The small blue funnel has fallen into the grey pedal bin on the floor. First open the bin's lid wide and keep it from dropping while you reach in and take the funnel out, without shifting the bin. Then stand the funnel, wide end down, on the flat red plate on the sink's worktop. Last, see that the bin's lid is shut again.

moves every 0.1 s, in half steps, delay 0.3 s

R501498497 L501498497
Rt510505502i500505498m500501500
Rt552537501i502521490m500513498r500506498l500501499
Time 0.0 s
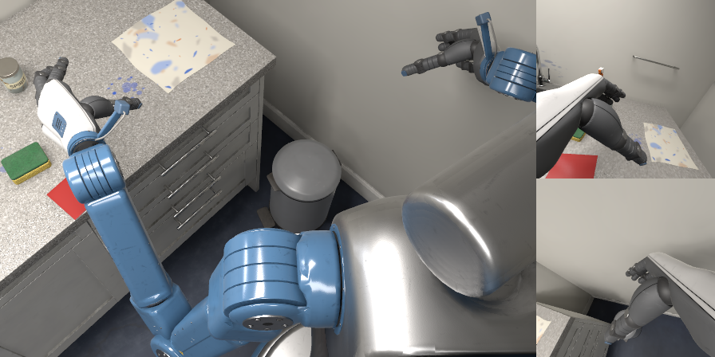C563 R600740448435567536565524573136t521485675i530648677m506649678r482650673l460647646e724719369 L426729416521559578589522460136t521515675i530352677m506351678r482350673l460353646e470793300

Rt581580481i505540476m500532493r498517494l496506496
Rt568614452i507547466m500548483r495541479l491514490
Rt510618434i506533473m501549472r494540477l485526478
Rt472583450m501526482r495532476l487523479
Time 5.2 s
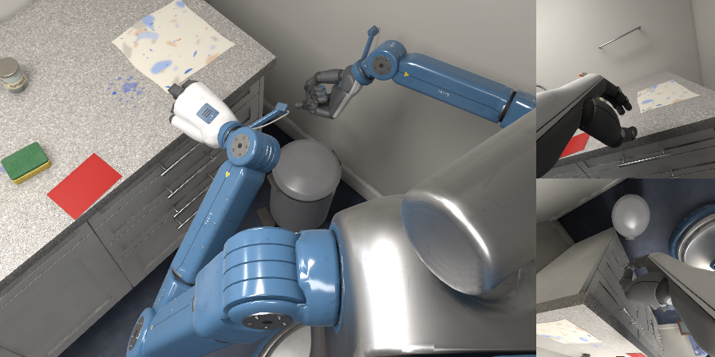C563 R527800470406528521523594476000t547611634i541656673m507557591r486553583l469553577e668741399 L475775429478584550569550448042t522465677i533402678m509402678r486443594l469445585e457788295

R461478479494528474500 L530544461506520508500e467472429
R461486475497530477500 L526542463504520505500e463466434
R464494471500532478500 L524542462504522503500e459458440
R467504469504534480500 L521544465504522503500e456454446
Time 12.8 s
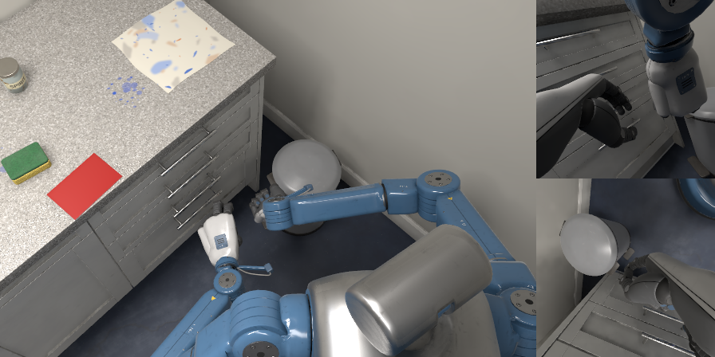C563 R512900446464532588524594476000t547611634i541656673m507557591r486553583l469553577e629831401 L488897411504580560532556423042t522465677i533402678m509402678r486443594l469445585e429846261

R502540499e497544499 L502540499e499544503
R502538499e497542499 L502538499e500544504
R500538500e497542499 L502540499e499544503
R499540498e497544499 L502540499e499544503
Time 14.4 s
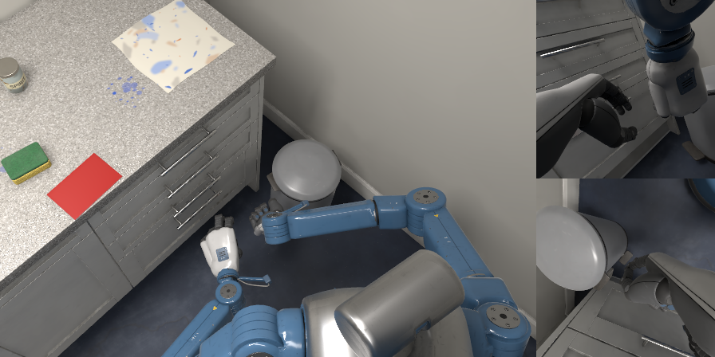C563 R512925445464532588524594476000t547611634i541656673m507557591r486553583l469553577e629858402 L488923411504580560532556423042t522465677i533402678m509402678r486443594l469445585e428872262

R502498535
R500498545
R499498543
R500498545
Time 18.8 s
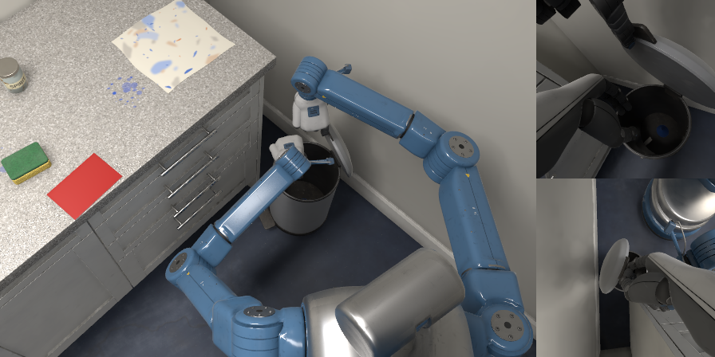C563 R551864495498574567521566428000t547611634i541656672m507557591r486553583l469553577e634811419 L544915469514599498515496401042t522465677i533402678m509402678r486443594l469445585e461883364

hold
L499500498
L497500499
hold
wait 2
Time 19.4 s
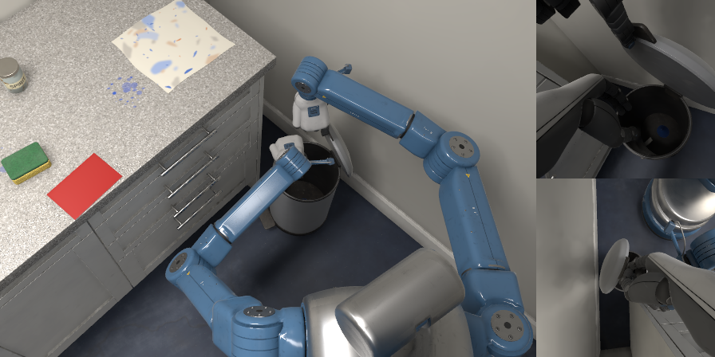C563 R551864495498574567521566428000t547611634i541656672m507557591r486553583l469553577e634811419 L544916469514599498515496401042t522465677i533402678m509402678r486443594l469445585e461883364

L509518500
L515542499497502499500
L520566499496502495500
L522574500496500495500
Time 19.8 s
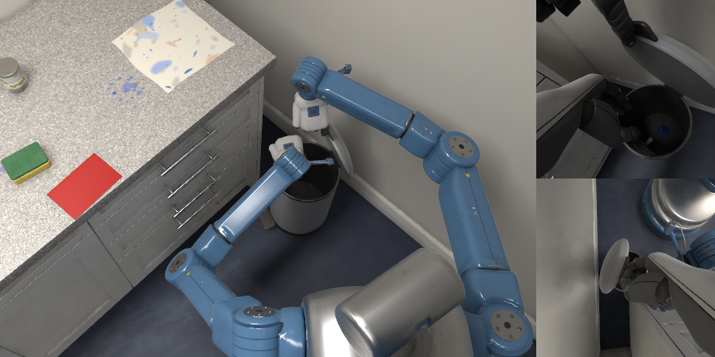C563 R551864495498574567521566428000t547611634i541656672m507557591r486553583l469553577e634811419 L544917470514599498515496401042t522465677i533402678m509402678r486443594l469445585e461884363

L524580499496500495500e524518490
L524580499496500495500e526516494
L521580503496500495500e529516495
L523580502496500497500e532516498
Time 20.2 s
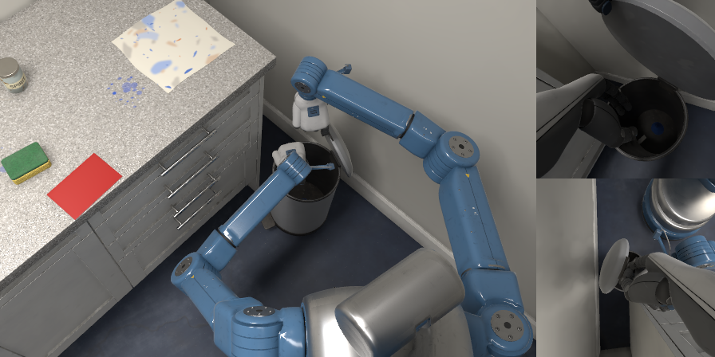C563 R551864495498574567521566428000t547611634i541656672m507557591r486553583l469553577e634811419 L549932469516598494514491401042t522465677i533402678m509402678r486443594l469445585e466887361

L520576504495500498500
L520572504495500498500
L515570504495500498500
Ri499500500 L513568505493500499500
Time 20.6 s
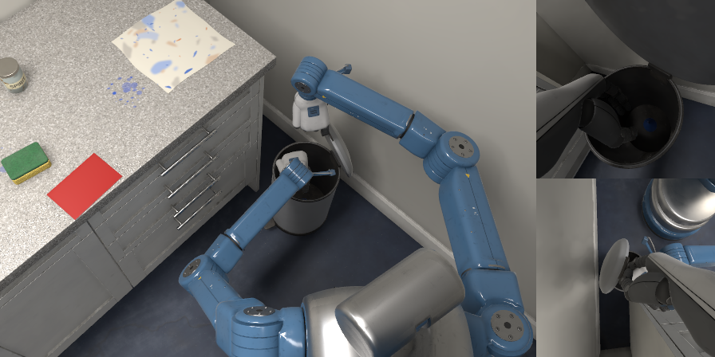C563 R551864495498574567521566428000t547611634i541656672m507557591r486553583l469553577e634811419 L553950470518598489513486402042t522465677i533402678m509402678r486443594l469445585e472890361

L511564508493500499500
L511560508491500500500
L507558510492500502500
Ri501500500 L505554511492498502500
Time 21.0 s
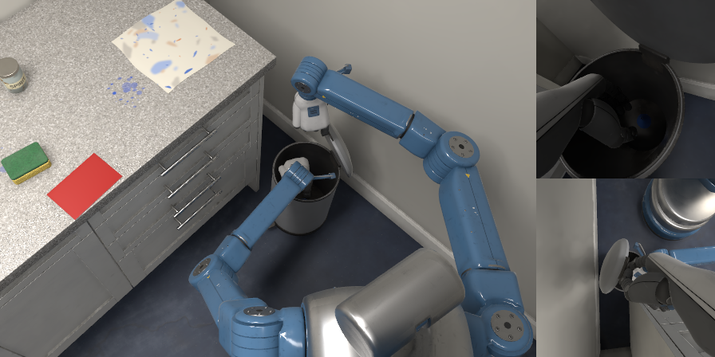C563 R551864495498574567521566428000t547611634i540656672m507557591r486553583l469553577e634811419 L556964471519596482512480403042t522465677i533402678m509402678r486443594l469445585e479891363

L503552512492498502500e538490528
L503550512492500502500
L502546513493500504500
L503544510491498504500
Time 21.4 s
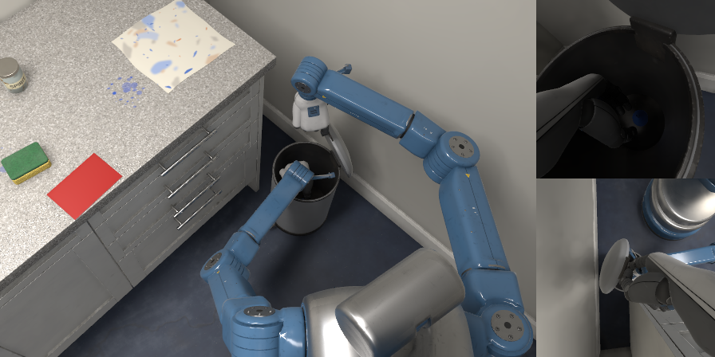C563 R551864495498574567521566428000t547611634i541656672m507557591r486553583l469553577e634811419 L557977473519595474512472405042t522465677i533402678m509402678r486443594l469445585e487890367

L502540513493498504500
L501538511493498504500
L500536509493500504500
L502528508495500503500
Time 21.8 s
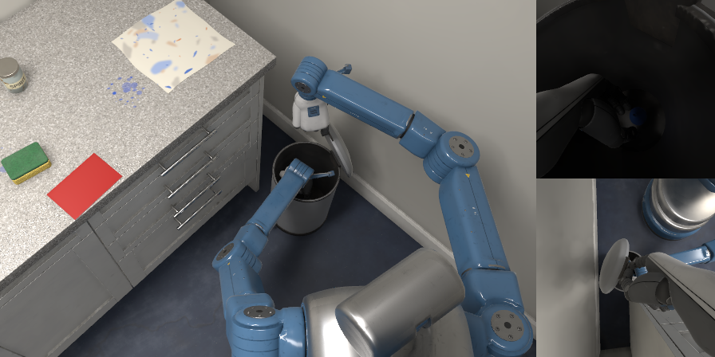C563 R551864495498574567521566428000t547611634i541656672m507557591r486553583l469553577e634811419 L558987476517593467513465407042t522465677i533402678m509402678r486443594l469445585e496887374

L500514504
hold
hold
hold
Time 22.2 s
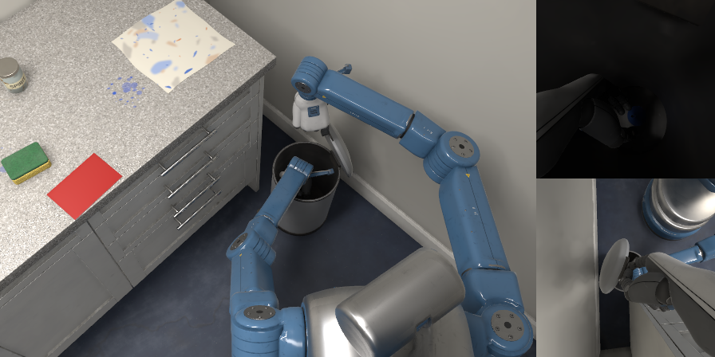C563 R552864495498574567521566428000t547611634i541656672m507557591r486553583l469553577e634811419 L558993477516591462513460409042t522465677i533402678m509402678r486443594l469445585e505883379

L503510501t500498500i500503500m500502500
L505522502501500497500t500494500i500506500m500505500
L507528501i500506500
L503526501t500495500i500506500m500505500
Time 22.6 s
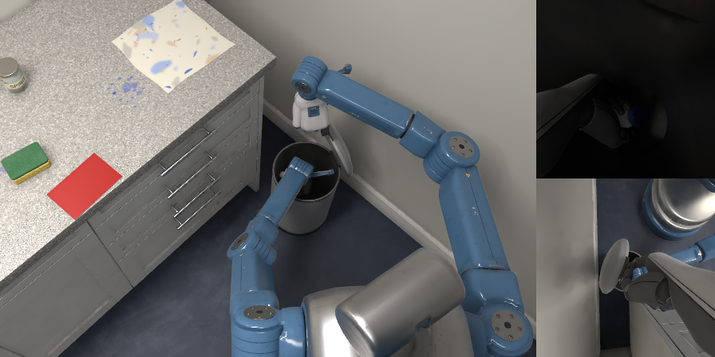C563 R551864495498574567521566428000t547611634i541656672m507557591r486553583l469553577e634811419 L558994478516592463514461409041t522465677i533402678m509402678r486443594l469445585e505883379

L501524502t500496500i500506500m500505500
L501520497t499496500i500506500m500505500
L501510497t499496500i500506500m500505500
Lt500496500i500506500m500505500
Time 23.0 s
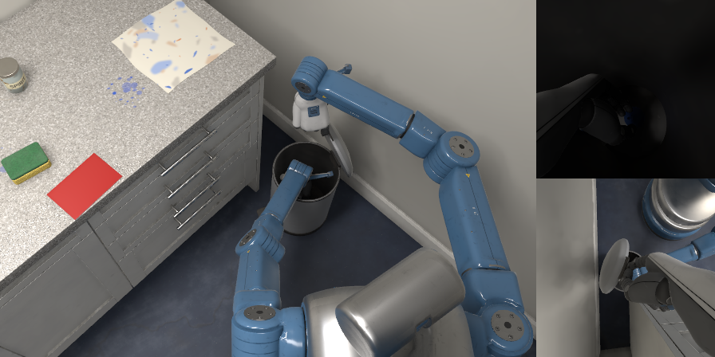C563 R551864495498574567521566428000t547611634i541656672m507557591r486553583l469553577e634811419 L559999478517591463513460409027t522458677i533410678m509409678r486443594l469445585e512881382

L500496500t500496500i500506500m500505500
Lt500495500i500506500m500505500
Lt500495500i500507500m500505500
Lt500495500i500507499m500505500
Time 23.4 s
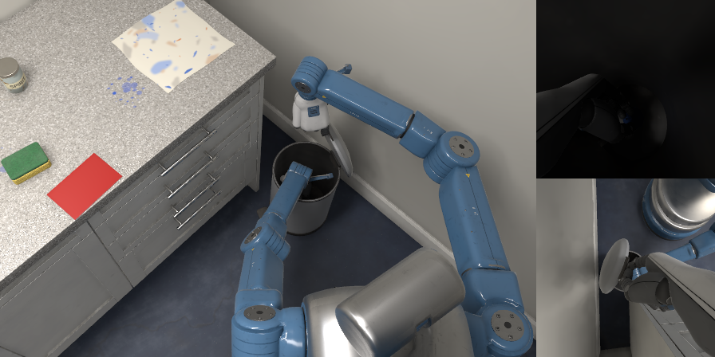C563 R551864495498574567521566428000t547611634i541656672m507557591r486553583l469553577e634811419 L559999478517591463513461409015t521453677i533418679m509415678r486443594l469445585e514880382

Lt500495500m500505500
Lt500501500i500501500m500505500
Lt500498499i500502499m500500499
Lt501494498i499503499m500501499r500500498l501500498
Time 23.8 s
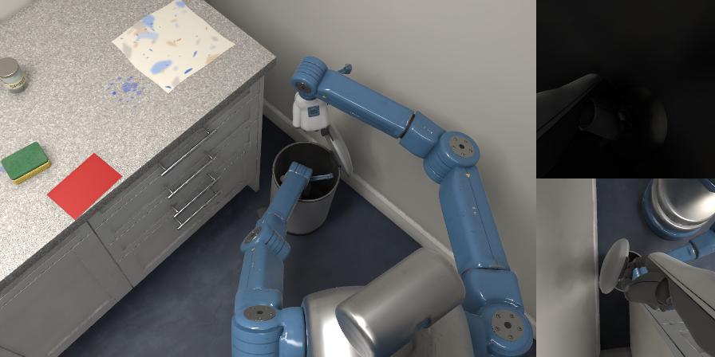C563 R552864495498574567521566428000t547611634i541656672m507557591r486553583l469553577e634811419 L559999478517592463513461409004t521448677i534425678m508422678r486443594l469445585e514880382

Li499503499r500500496l501499496
Lr500500496
Lr500500496l501499496
L499492498r500499496l500499497
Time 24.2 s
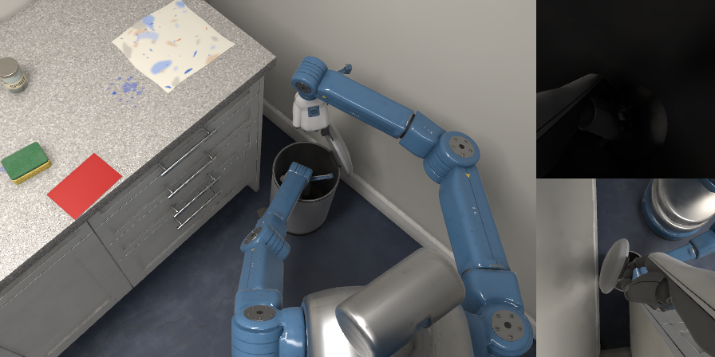C563 R552864495498574567521566428000t547611634i541656672m507557591r486553583l469553577e634811419 L559999478517592464513461409002t521447676i534425678m508423678r486443591l470444582e514880382

L499476498l500499497
L499460498r499499497
L501450497499500498500
L501452497
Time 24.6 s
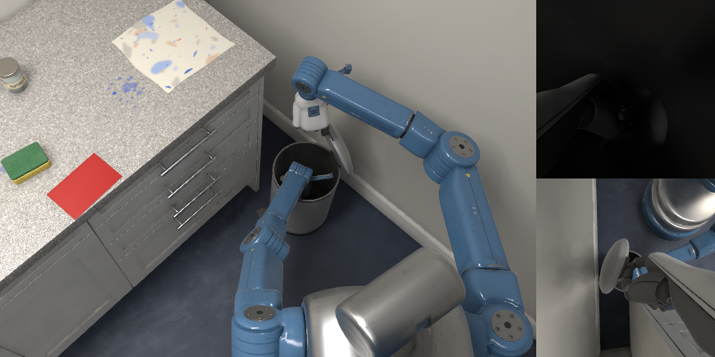C563 R552864495498574567521566428000t547611634i541656672m507557591r486553583l469553577e634811419 L559999478517592464513461409000t521446676i534425678m508423678r486442587l470443578e512881381

L499468498
hold
hold
hold
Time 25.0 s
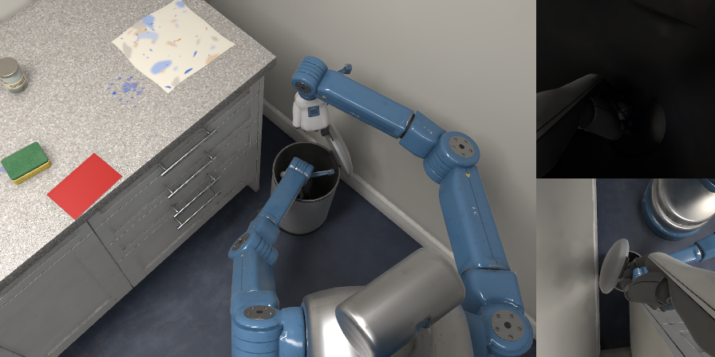C563 R551864495498574567521566428000t547611634i541656672m507557591r486553583l469553577e634811419 L559992478518592464513462409000t521445676i534425678m508423678r486442585l469442577e504884378

hold
hold
L499474494506500499500e472508489
L497450486513500498500
L494434478514500497500
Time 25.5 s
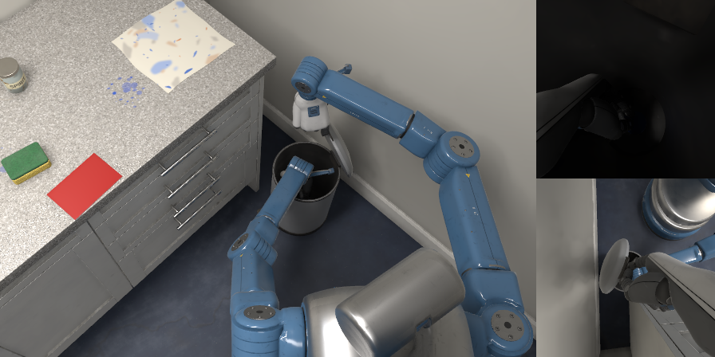C563 R552864495498574567521566428000t547611634i541656672m507557591r486553583l469553577e634811419 L559993478518591463513461409000t521445676i534425678m508423678r486442585l469442577e505884378

L497428477513500496500
L497422479514502497500
L493416481514502497500
L489408483514500497500e444504472
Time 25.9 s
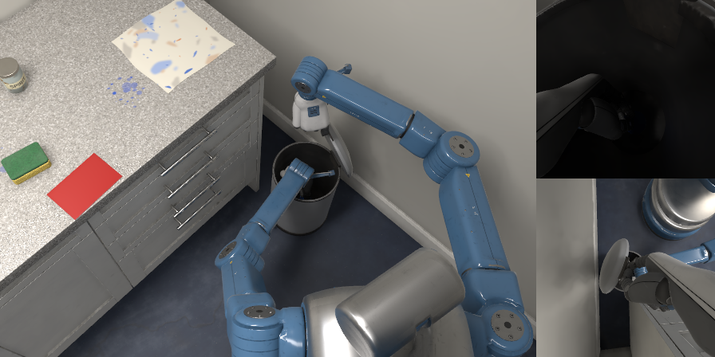C563 R551864495498574567521566428000t547611634i541656672m507557591r486553583l469553577e634811419 L558982475519594472513469406000t521445676i534425678m508423678r486442585l469442577e490889369

L487404482513500498500e446498480
L484398486512500501500e451492486
L479396490510500502500e456490493
L476392492508500503500e460484500
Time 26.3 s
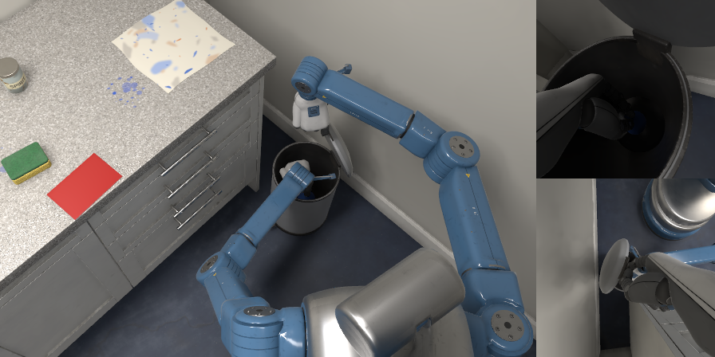C563 R551864495498574567521566428000t547611634i541656672m507557591r486553583l469553577e634811419 L556962471520597485513482402000t521445676i534425678m508423678r486442585l469442577e477891362

L474392493506500504500e463480507
L471388496507500505500e466476512
L470388497505500506500e468474516
L468388494505502506500e466472517
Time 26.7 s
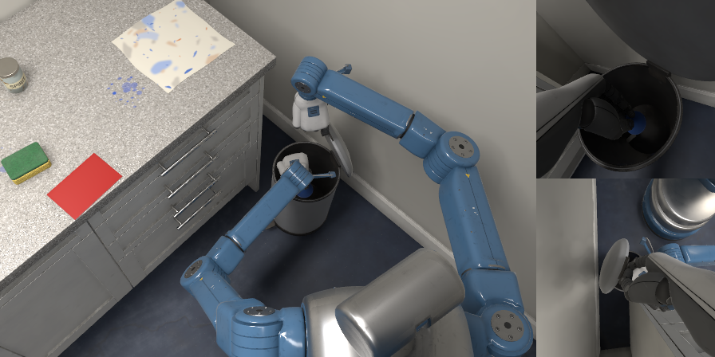C563 R551864495498574567521566428000t547611634i541656672m507557591r486553583l469553577e634810419 L552943470518598493514490402000t521445676i534425678m508423678r486442585l469442577e468889360

L463390487506504504500e458472510
L455404467512510501500e433476482
L442416446514518497500
L436428429516522497500
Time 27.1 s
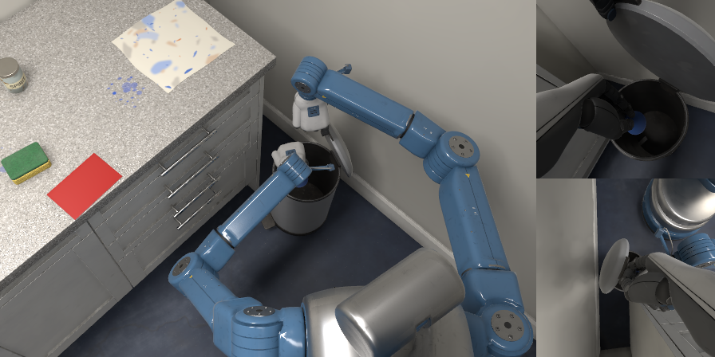C563 R551864495498574567521566428000t547611634i541656672m507557591r486553583l469553577e634810419 L545921469515599499514497401000t521445676i534425678m508423678r486442585l469442577e459884362

L434430425517524494500
L436434424515524495500
L434432425511524495500
L435432427509524496500
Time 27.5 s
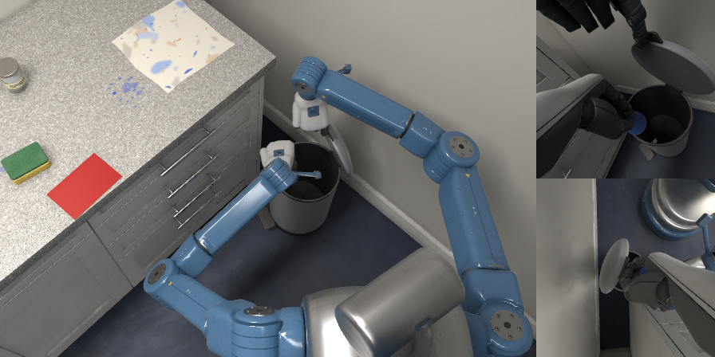C563 R551864495498574567521566428000t547611634i541656672m507557591r486553583l469553577e634811419 L531902456517598510500510401000t521445676i534425678m508423678r486442585l469442577e438878348

L436430429507524496500
L439426430504524498500e399382434
L441422433502524499500e411378437
L446418440497522499500e427380447
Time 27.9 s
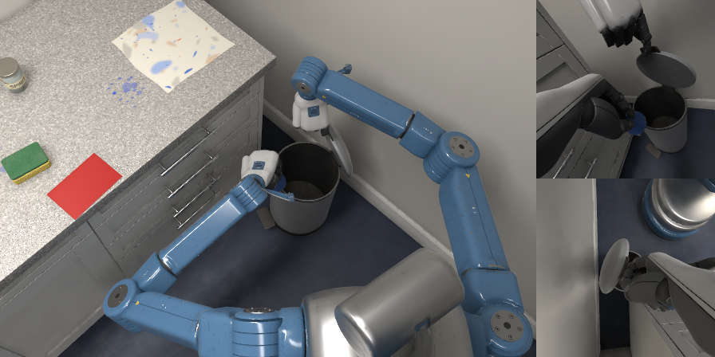C563 R551864495498574567521566428000t547611634i541656672m507557591r486553583l469553577e634811419 L519890442521597515486518403000t521445676i534425678m508423678r486442585l469442577e416862331

L450414444496518500500e436368456
L453406450495514503500e447360466
L457402452491512504500e455356467
L459398453489508505500e470362470
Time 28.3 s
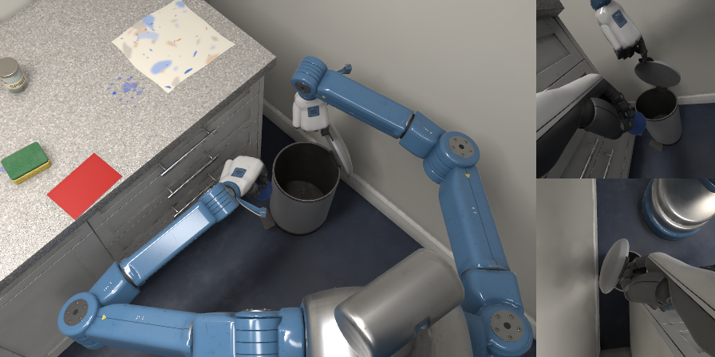C563 R551864495498574567521566428000t547611634i541656672m507557591r486553583l469553577e634811419 L507875429524596513471520406000t521445676i534425678m508423678r486442585l469442577e399835319

L461396457490504507500
L460394459490500507500
L459394462490496507500e499356456
L459392462491494509500e509364451
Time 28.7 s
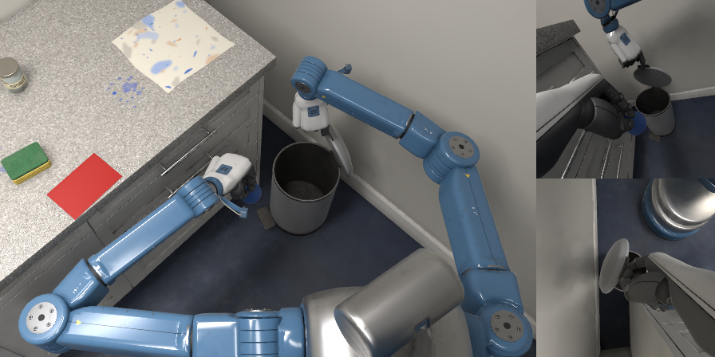C563 R551864495498574567521566428000t547611634i541656672m507557591r486553583l469553577e634810419 L498855419521598506464514408000t521445676i534425678m508423678r486442585l469442577e391804311

L459392462494492510500e516390446
L458390465493490508500e517410443
L458392465495488507500e519430444
L456394466495488507500e520442446
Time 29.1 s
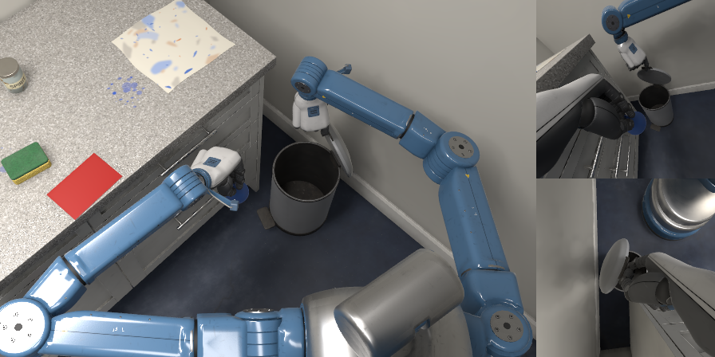C563 R551864495498574567521566427000t547611634i541656672m507557591r486553583l469553577e634811419 L489834411515599501467506406000t521445676i534425678m508423678r486442585l469442577e393773299

L455394467496486506500
L451394468496484506500
L449396469498484505500
L447398470497482504500
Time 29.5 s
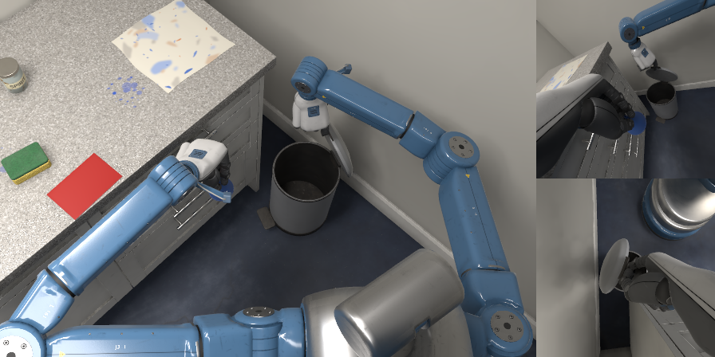C563 R551864495498574567521566428000t547611634i541656672m507557591r486553583l469553577e634811419 L479812403510600500475502403000t521445676i534425678m508423678r486442585l469442577e398759285

L442400473498482501500
L435402476498482501500
L429406479498480501500
L421412481497478499500e524470466
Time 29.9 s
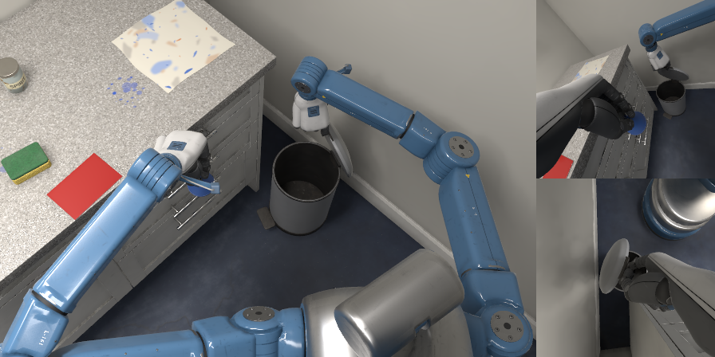C563 R551864495498574567521566428000t547611634i541656672m507557591r486553583l469553577e634811419 L468792397508600500488501401000t521445676i534425678m508423678r486442585l469442577e402753273

L415420481499478498500
L404432487496478497500
L396444493495478498500
L390462498493478499500e510480497
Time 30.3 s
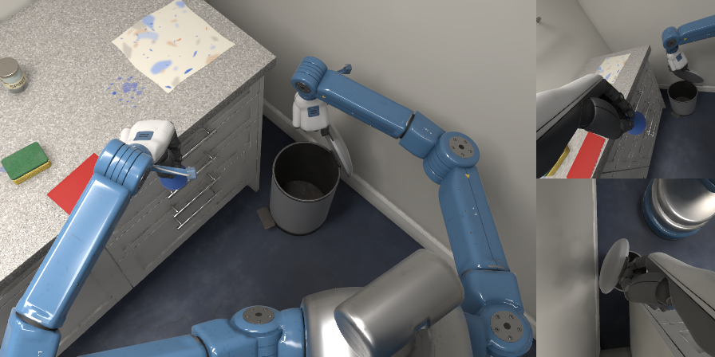C563 R551864495498574567521566428000t547611634i541656672m507557591r486553583l469553577e634811419 L452774393509600501503501400000t521445676i534425678m508423678r486442585l469442577e406749265

L387478502493478499500e508480503
L388496504490478498500
L390510507488478499500
L408514507489482501500
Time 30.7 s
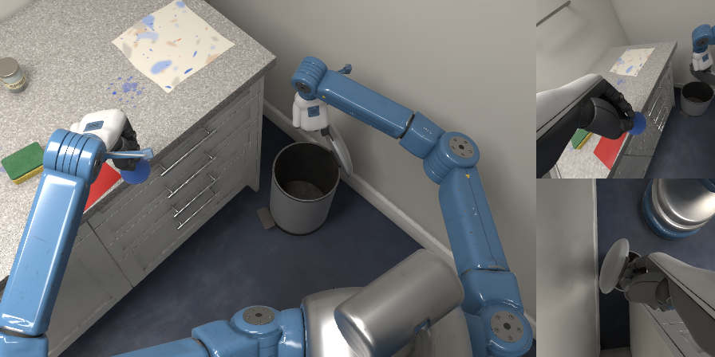C563 R551864495498574567521566428000t547611634i541656672m507557591r486553583l469553577e634811419 L431764392512599499518497402000t521445676i534425678m508423678r486442585l469442577e408747263

L429510506492486502500
L461502502
L486498498497496504500
hold
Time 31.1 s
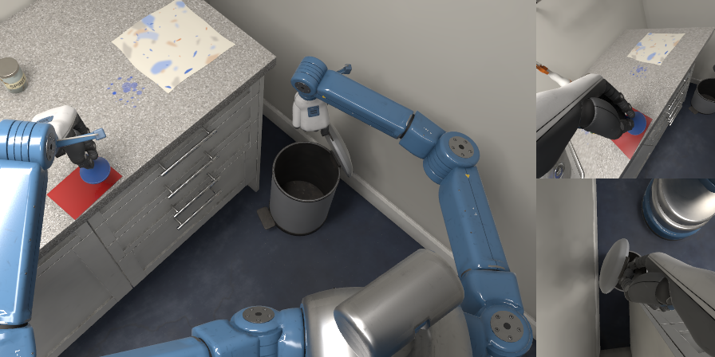C563 R551864495498574567521566428000t547611634i541656672m507557591r486553583l469553577e634811419 L410766394516598493531488406000t521445676i534425678m508423678r486442585l469442577e408745267

hold
hold
hold
L504496498503500501500
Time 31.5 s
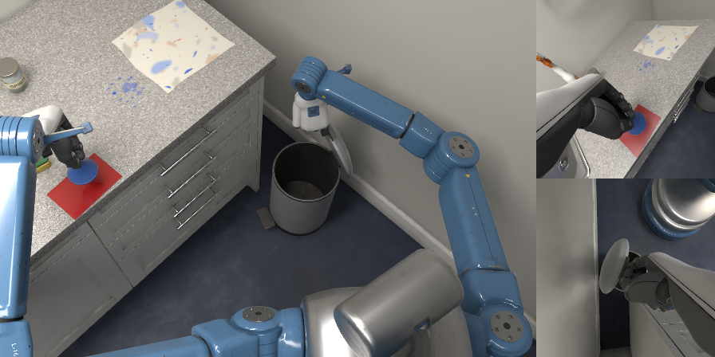C563 R551864495498574567521566428000t547611634i541656672m507557591r486553583l469553577e634811419 L406767394515598492534487407000t521445676i534425678m508423678r486442585l469442577e408744267

hold
hold
hold
L500514496e499504498
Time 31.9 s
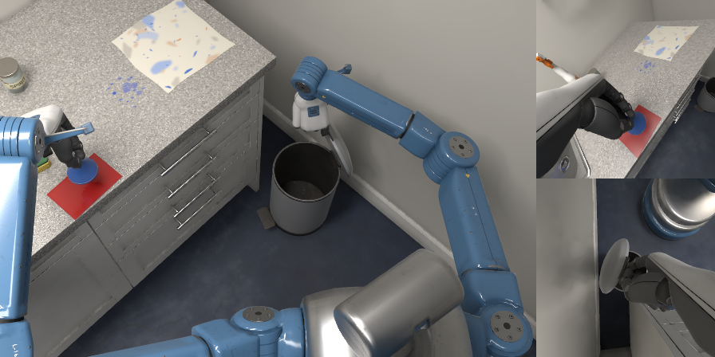C563 R551864495498574567521566428000t547611634i541656672m507557591r486553583l469553577e634811419 L406767394515599493534488407000t521445676i534425678m508423678r486442585l469442577e408744267

L495530494501500502500
L491542491
L491542491503500501500
L494538492
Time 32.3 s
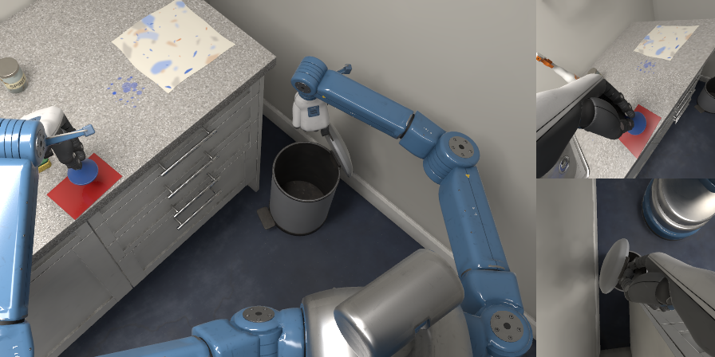C563 R551864495498574567521566428000t547611634i541656672m507557591r486553583l469553577e634811419 L406770393514599493534488407000t521445676i534425678m508423678r486442585l469442577e408745265

L496530493501500502500
L497524495
L501516497
L501510497501500502500
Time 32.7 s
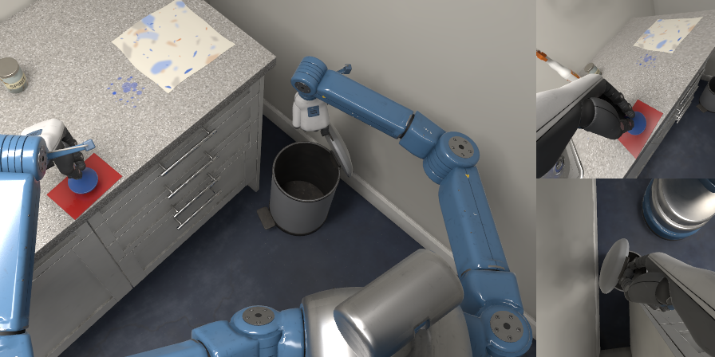C563 R551864495498574567521566428000t547611634i541656672m507557591r486553583l469553577e634811419 L404779392514599494534489407000t521445676i534425678m508423678r486442585l469442577e407750262

L501508497
L501504497
L504500498
hold
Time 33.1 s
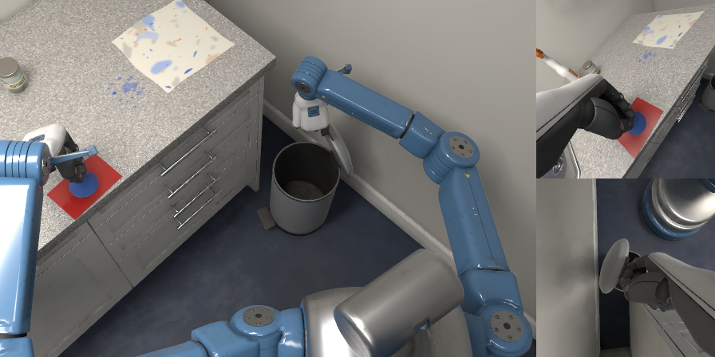C563 R551864495498574567521566428000t547611634i541656672m507557591r486553583l469553577e634811419 L403782392513599494534490407000t521445676i534425678m508423678r486442585l469442577e407751261

hold
Lt500498500m500501499
Lt500499500i500501500m500501500
Lt500501500i500499500m500499500
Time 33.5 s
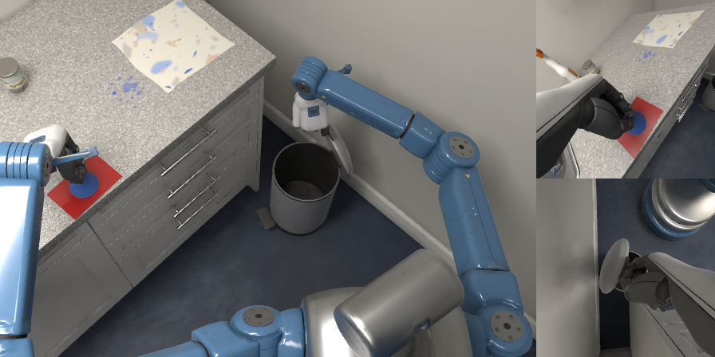C563 R551864495498574567521566428000t547611634i541656672m507557591r486553583l469553577e634811419 L404782392513599494534490407001t521446676i534425678m508423677r486442585l469442577e407751260

hold
Lt500501500i500499500m500498500
Lt500501500i500498500m500498500
Lt500503500i500496500m500496500
Ri499500500 Lt500507500i500490500m500493501r500500503l500501502
Lt500510500i500487500m500490501r500502504
Ri500499500 Lt500512500i500487500m500489500r500502504l500500504
Ri501500500 Lt500512500i500489500m500489500r500500503l501500502
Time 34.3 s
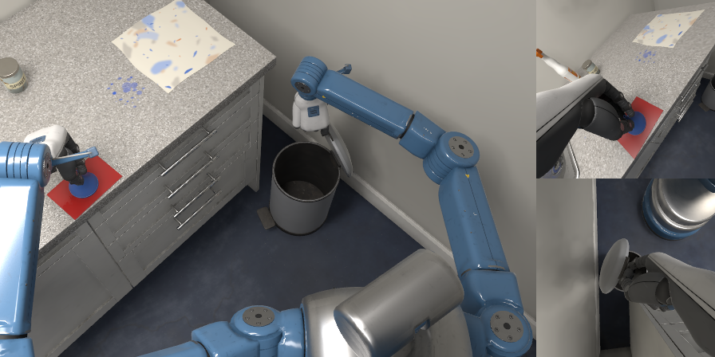C563 R551864495498574567521566428000t547611634i541656672m507557591r486553583l469553577e634811419 L404783392513599494534490407010t521450676i534420678m508418677r486442586l469443578e407751260

Lt500511500i500490500m500489500r500500503l501500502
Lt500511500i500490500m500489500r500500503l500500502
Lt500511500i500489500m500490500r500499503l500500502
Lt500511500i500489500m500490500
